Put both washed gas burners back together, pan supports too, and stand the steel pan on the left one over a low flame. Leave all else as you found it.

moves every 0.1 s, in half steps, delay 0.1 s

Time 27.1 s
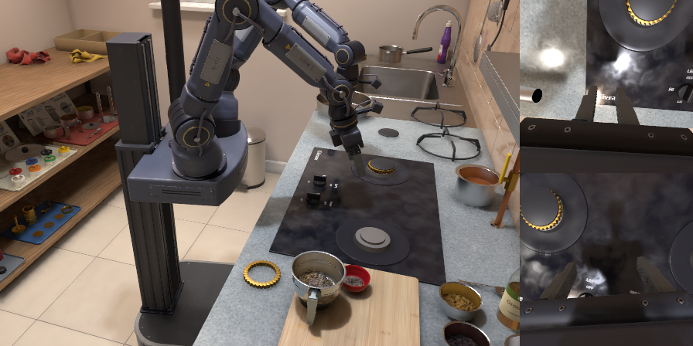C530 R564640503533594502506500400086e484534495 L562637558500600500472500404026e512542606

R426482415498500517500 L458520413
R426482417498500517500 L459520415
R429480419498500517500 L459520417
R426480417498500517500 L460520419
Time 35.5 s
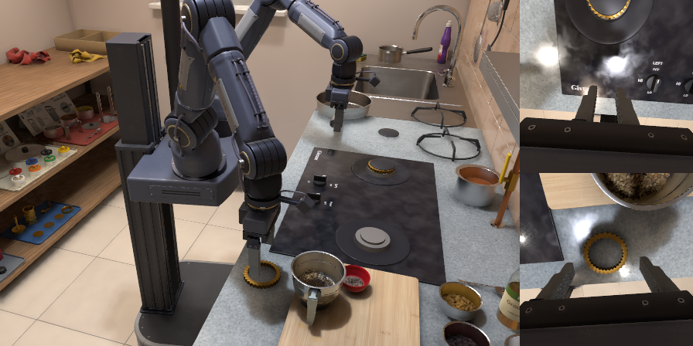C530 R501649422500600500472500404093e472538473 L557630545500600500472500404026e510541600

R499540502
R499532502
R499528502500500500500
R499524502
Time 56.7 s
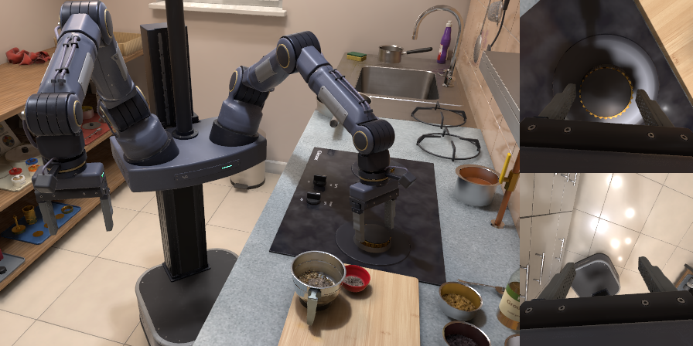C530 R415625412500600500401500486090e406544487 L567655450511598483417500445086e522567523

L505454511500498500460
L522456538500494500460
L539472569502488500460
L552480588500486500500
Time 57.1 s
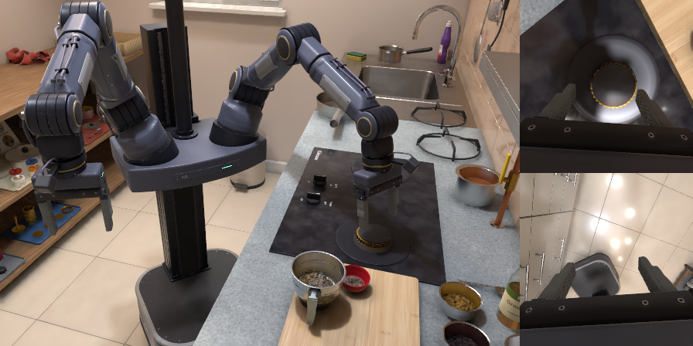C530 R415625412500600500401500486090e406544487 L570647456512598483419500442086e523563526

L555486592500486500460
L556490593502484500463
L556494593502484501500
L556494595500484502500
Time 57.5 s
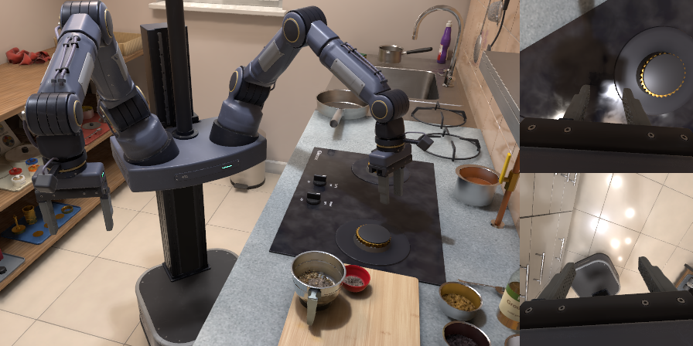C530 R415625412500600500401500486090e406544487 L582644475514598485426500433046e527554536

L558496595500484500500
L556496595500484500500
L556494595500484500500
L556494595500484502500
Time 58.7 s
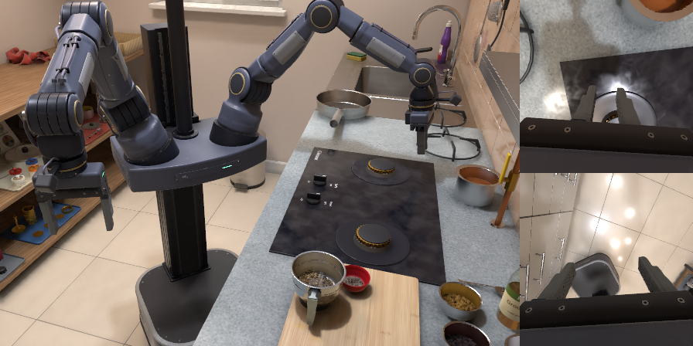C530 R415625412500600500401500486090e406545487 L619642534516598491453499412028e543550562

L555494592500484500500e531524517
L556494595500484500500
L553496592500484500500
L554498594500484500500
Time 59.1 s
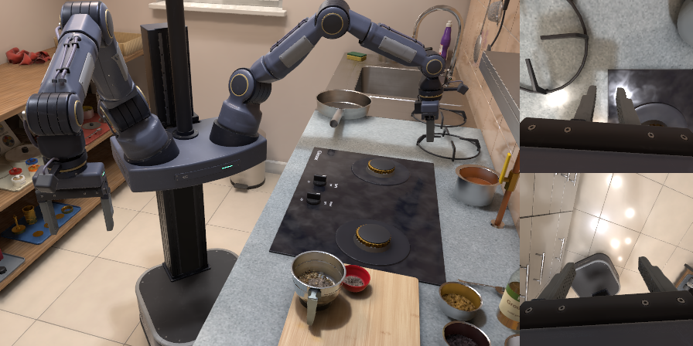C530 R416625412500600500401500486090e406545487 L633641556517598494465500406028e550554567

L553500590500486502500
L550500589500486500500
L547500581502486500500
L533500560502490500500
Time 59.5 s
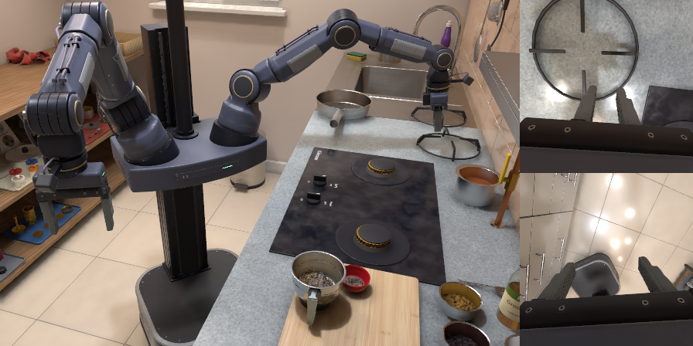C530 R416625412500600500401500486090e406545487 L645642576517599496476500403028e558563574

L522502540500494500500
L512500522500496498500
L502498508
hold
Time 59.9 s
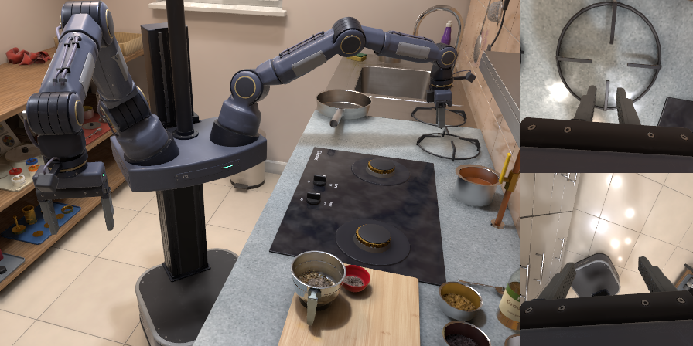C530 R416625412500600500401500486090e406545487 L650642583517599497480500402028e563569579

L496496501500500500500
hold
L498498500
L498502500
L496518501
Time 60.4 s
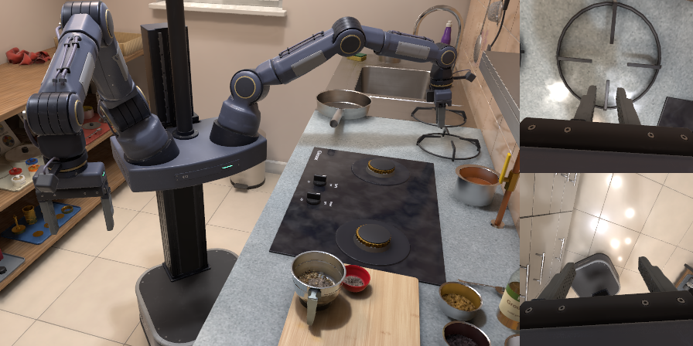C530 R416625412500600500401500486090e406545487 L650642583517598497480500402028e563569579

L496536499
L496540499
L496536501
L496528501
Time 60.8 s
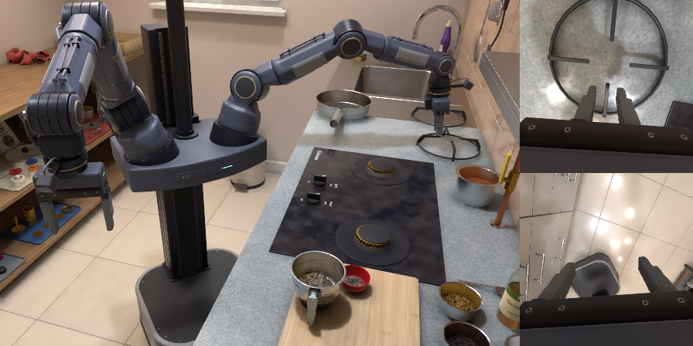C530 R416625412500600500401500486090e406545487 L650650583517599497480500402028e564571578

L498522500
L498514500
hold
hold
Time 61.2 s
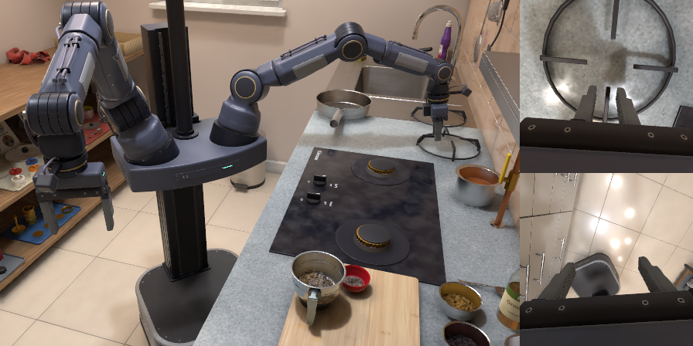C530 R416625412500600500401500486090e406545487 L650654583517599497480500402028e565573578

L496496501500500500472
hold
hold
L498498500
hold
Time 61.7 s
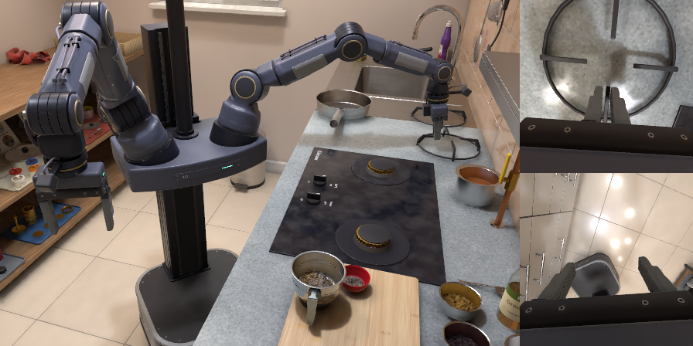C530 R416625412500600500401500486090e406545487 L650654583517599497480500402006e565573578

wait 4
L498498500
L498498499
hold
hold
hold
L498476500
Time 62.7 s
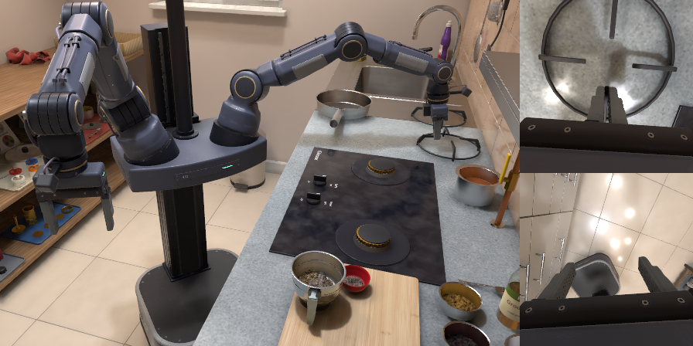C530 R416625412500600500401500486090e406545487 L650654583517599497480500402006e565573578

L493452498
L473440492
L447442484
L424448475
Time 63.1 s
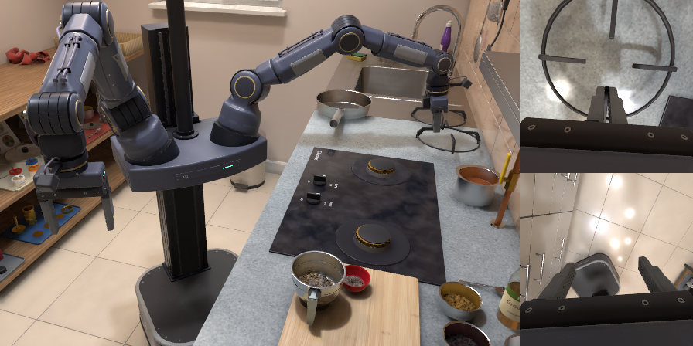C530 R416624412500600500401500486090e406545487 L646645581517599497480500402006e562567577

L412456468500502498500
L408464459
L408470450e430436490
L415476440500502502500
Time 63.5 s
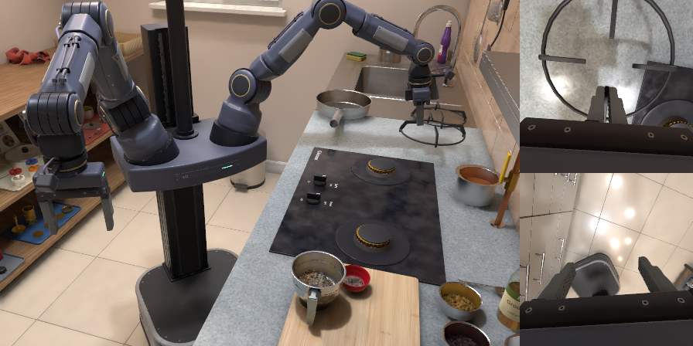C530 R416625412500600500401500486090e406545487 L627637573518598497480500402006e547549576

L423482428
L432488422500502500500
L435492417
L436494417
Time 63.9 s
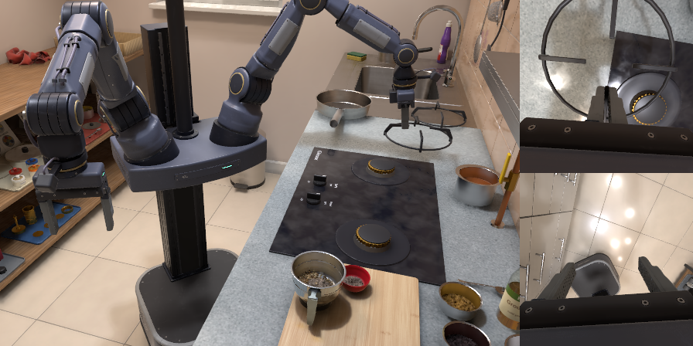C530 R416625412500600500401500486090e406545487 L611634558517599497479501402006e534540574

L436496415498502500500
L438496414
L438494414500502500500
L438494416
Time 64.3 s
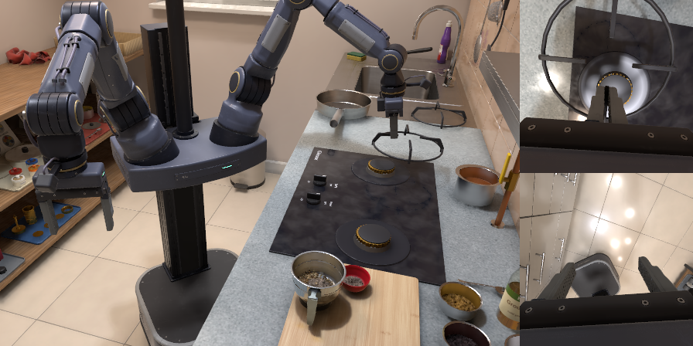C530 R416625412500600500401500486090e406545487 L597634539517599496478500402006e527537571

L436496415500504500500
L439496418
L439496418498502499500
L438496416
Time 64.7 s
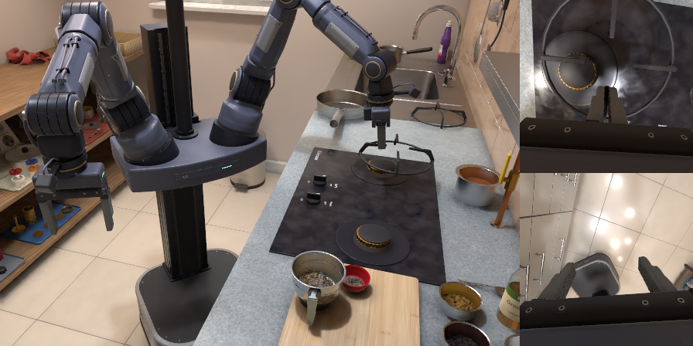C530 R415625412500600500401500486090e406545487 L584634520516599497476501403006e522536565

L438494416
L440494416500502500500
L438496414500504500500
L438496416e467512448
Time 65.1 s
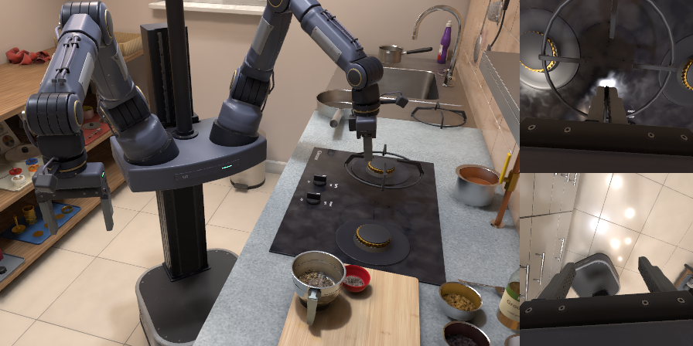C530 R415625412500600500401500486090e406545487 L570633501516599497475501403006e516537557

L438494414498502499500
L442496415
L450500413
L465506408500502500500
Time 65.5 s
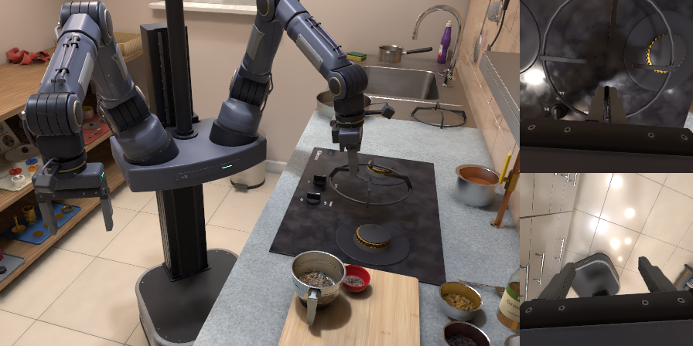C530 R415625412500600500401500486090e406544487 L557633482517599496474501403006e509540545

L481512404
L498518408498502499500
L510518421498502499500
L515514443
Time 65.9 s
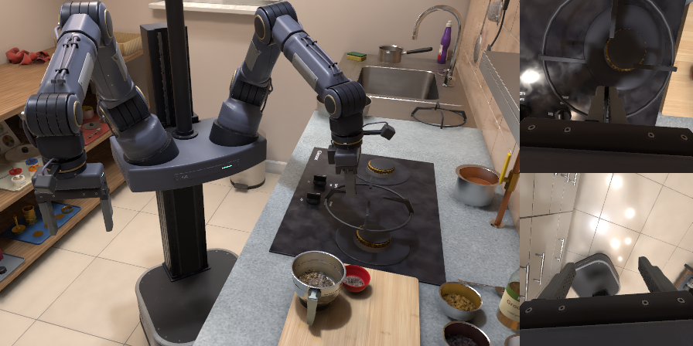C530 R415625412500600500401500486090e406544487 L554637461516599496473501404006e508551531

L515510461
L508504484
L503498497
L500496502
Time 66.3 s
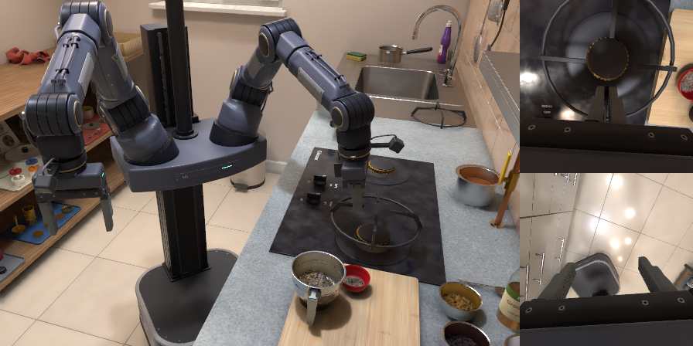C530 R415625412500600500401500486090e406544487 L556639454516599496472501404006e511560523

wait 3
L501496504
L501496506
hold
hold
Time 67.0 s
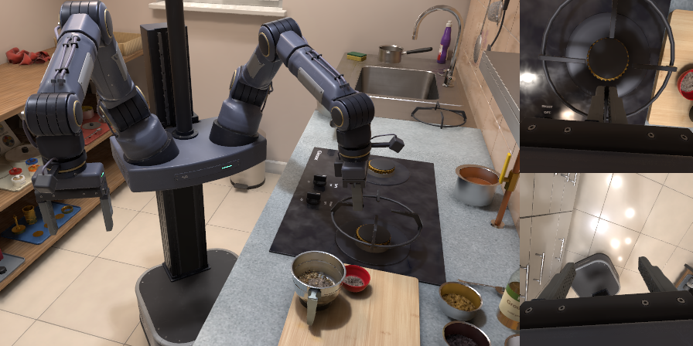C530 R415625412500600500401500486090e406544487 L556639454516599496472500404006e511560524

L500496502
hold
L500508502
L500528502
L500540502
L500538502
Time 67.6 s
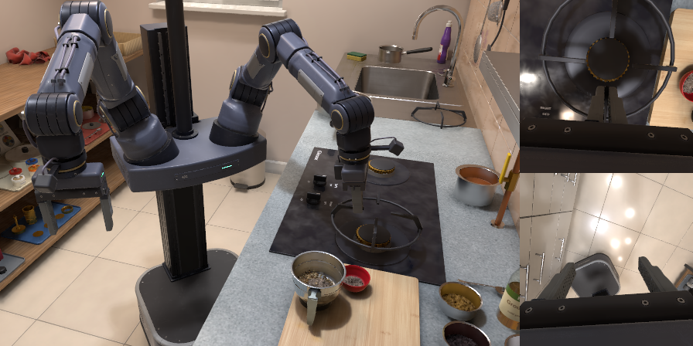C530 R415625412500600500401500486090e406544487 L556642454516599496472500404006e511561523

L500530502
L499524502
L499516502
L501516504
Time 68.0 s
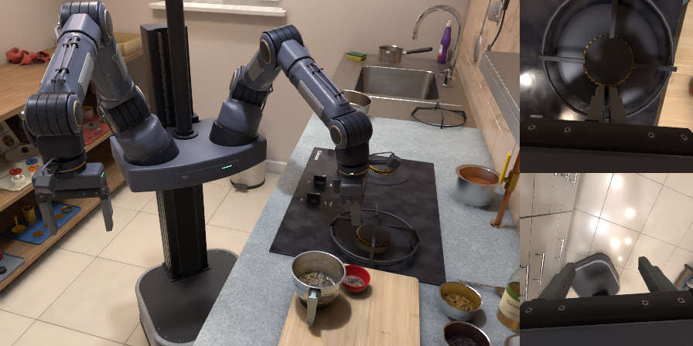C530 R415625412500600500401500486090e406544487 L556650454516599496472500404006e512563521

L501514504500502500520
hold
hold
hold
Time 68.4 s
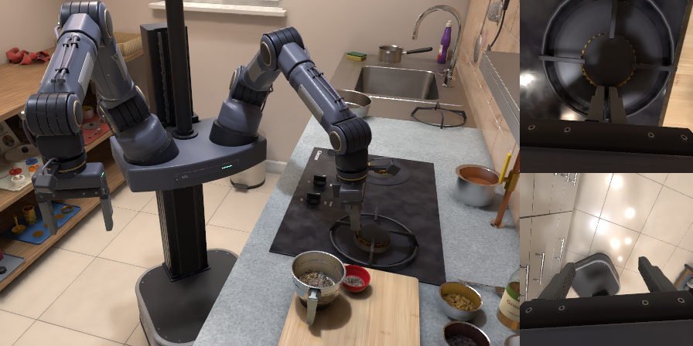C530 R415625412500600500401500486090e406544487 L556653454516599496472500404006e512564520

hold
hold
hold
hold
L500484502
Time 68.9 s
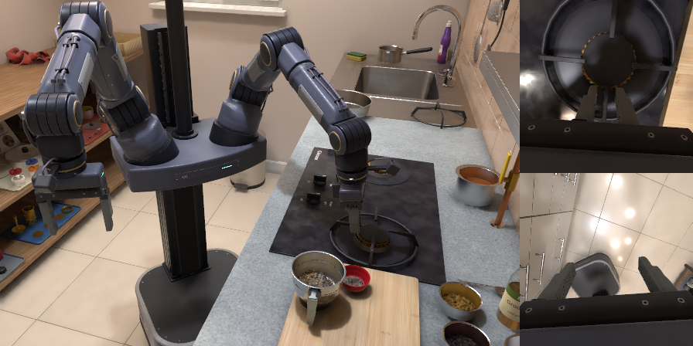C530 R415625412500600500401500486090e406544487 L556653454516599496472501404026e512564520

L500466502
L500454502
L499452502
L499458502
